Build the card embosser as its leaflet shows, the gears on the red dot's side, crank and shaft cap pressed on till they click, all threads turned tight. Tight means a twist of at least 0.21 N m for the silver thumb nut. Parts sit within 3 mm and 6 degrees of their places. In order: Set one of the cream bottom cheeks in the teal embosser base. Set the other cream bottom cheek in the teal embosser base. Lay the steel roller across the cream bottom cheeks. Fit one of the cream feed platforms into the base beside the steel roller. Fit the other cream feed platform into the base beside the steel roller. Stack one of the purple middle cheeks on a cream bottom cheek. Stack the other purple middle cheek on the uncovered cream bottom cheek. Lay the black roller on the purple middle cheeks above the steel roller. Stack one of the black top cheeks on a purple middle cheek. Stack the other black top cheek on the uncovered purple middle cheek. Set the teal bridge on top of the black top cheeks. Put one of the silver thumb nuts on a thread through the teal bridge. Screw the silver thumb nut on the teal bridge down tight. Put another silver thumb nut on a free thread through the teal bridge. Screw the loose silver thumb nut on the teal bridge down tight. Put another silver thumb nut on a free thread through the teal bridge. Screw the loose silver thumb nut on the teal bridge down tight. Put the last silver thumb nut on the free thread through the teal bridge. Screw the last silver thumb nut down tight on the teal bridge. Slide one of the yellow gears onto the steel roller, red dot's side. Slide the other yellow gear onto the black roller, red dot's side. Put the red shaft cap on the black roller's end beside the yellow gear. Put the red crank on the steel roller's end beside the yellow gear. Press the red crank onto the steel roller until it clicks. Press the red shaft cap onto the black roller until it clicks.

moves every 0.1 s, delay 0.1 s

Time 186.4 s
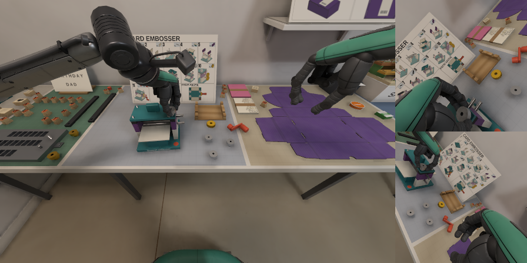C546 R556536308500600500453500588024t515527625i523566626m506567626r490541566l479539559e624524235 L479557332499600501468501405019t516472624i524439625m506437625r490457556l478458551e394528277 E500532

L500500500500501500500
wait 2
Lt499487497i499504499m500507497
Lt499496499i500501500m500502499
Lt500501500i500499500m500499500
Lt500501500i500499500m500499500
Lt500502500i500498500m500498500
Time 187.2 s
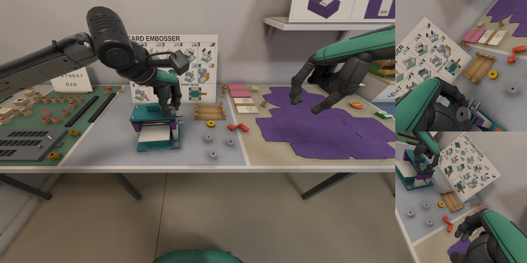C546 R556536308500600500453500588024t515527625i523566626m506567626r490541566l479539559e624524235 L479557332499600501464501407021t516473624i524438625m506436625r490457556l478458551e393529276 E500532

Lt500502500i500497500m500498500
Lt500502500m500497500
Lm500498500
Lt499500500i500497500r500501502l500500502
Lm500499500r500502506l500501503
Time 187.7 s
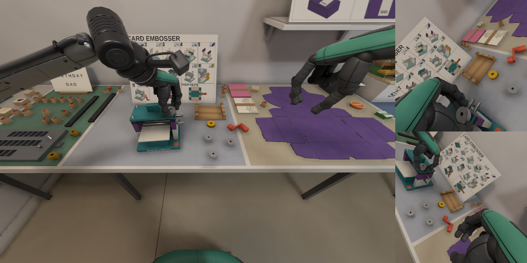C546 R556536307500600500453500588024t515527625i523566626m506567626r490541566l479539559e624524235 L479557332499600501464501407027t516475624i524435625m506433625r490457556l478458551e393529276 E500532

L498499501r500502504l501502506
L488499504i500499500r500503504l500501504
L479499505499500499500r500502503
L482499499r500501503l500500502
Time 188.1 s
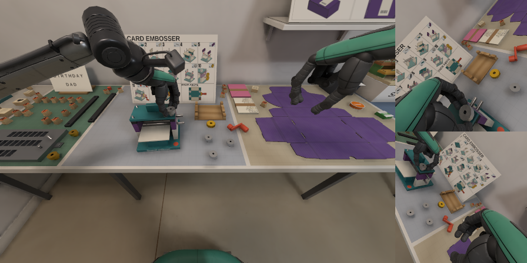C546 R556536307500600500453500588024t515527625i523566626m506567626r490541566l479539559e624524235 L477557333499600501464501407028t515475625i524432625m506432625r490460561l478460556e392529275 E500532

L492499492e491497491
L504499492r500500502
L511499496r500500502l500500501
L515500496r500499501
